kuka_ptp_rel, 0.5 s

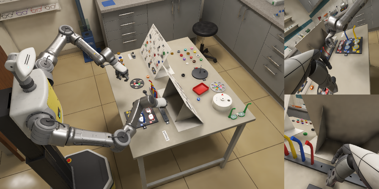R joints 56 20 -65 71 29 -50 83, 774 34 34, 2 38 -93, 100 -7 -1, 12, tips 16 31 122, 18 71 123, 7 47 80, -11 44 71. L joints 57 81 -74 126 64 -36 24, 570 271 153, 0 -1 -100, -72 70 0, 15, tips 16 -29 122, 18 -72 123, 7 -47 80, -11 -44 71. Torso joints 812. Base. Camera 411 -930 1298, 16 65 -74, 95 -31 -7

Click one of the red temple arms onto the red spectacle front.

R: PTP_REL {A1 2.43, A2 -6.01, A3 -2.00, A4 -7.95, A5 -0.51, A6 2.37, A7 1.31}
R: GRIP(11.9)
L: PTP_REL {A1 0.07, A2 -0.04, A3 0.03, A4 0.07, A5 -0.06, A6 -0.15, A7 0.13}
L: GRIP(14.7)
